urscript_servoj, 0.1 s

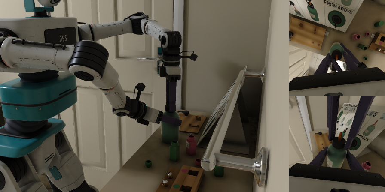R joints 89 4 -129 97 -15 -38 -58, 501 171 93, 55 72 -42, 79 -61 0, 73. L joints 102 34 -107 91 -80 80 75, 499 167 151, 0 0 -100, 34 -94 0, 53. Torso joints 334. Base. Camera 674 -901 503, -25 93 -28, 97 25 -1
servoj([1.5565, 0.0736, -2.2538, 1.6908, -0.2580, -0.6714, -1.0206]) # right
rq_move(109) # right
servoj([1.7848, 0.5940, -1.8697, 1.5940, -1.3933, 1.3900, 1.3092]) # left
rq_move(150) # left
set_torso([0.334])
set_base([0.000, 0.000, 0.0000])

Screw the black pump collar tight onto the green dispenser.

servoj([1.5568, 0.0721, -2.2553, 1.6884, -0.2547, -0.6676, -1.0210]) # right
rq_move(129) # right
servoj([1.7845, 0.5954, -1.8691, 1.5924, -1.3935, 1.3910, 1.3064]) # left
rq_move(230) # left
set_base([0.000, 0.000, 0.0001])
